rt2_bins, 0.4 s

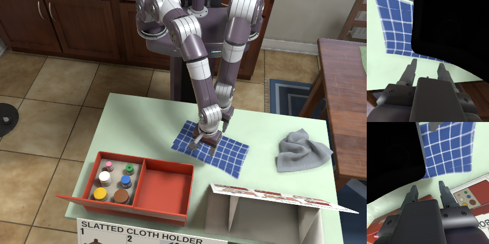R 516 22 91, 0 1 -100, 48 88 0, 55. L 406 77 91, -1 1 -100, -47 -89 0, 55. Base. Camera 1152 -98 1155, -58 3 -81, 1 100 3

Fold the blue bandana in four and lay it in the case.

0 127 134 95 128 128 128 113 128 133 94 128 128 128 114 128 128 128
